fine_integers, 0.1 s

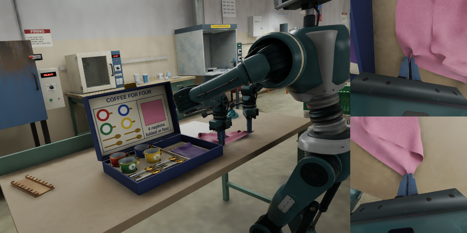R 343 -86 29, 1 0 -100, 68 -73 0, 2. L 372 106 13, -1 0 -100, -3 -100 0, 5. Base. Camera -370 1011 449, 74 -63 -24, -66 -74 -10
34331,-8588,2871,-29243,-11472,-105,196,37241,10566,1329,31391,-519,-110,456,0,0,0

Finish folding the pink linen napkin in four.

34328,-8729,2850,-29302,-11478,-51,73,37175,10856,1030,31470,-510,-278,638,0,16,0
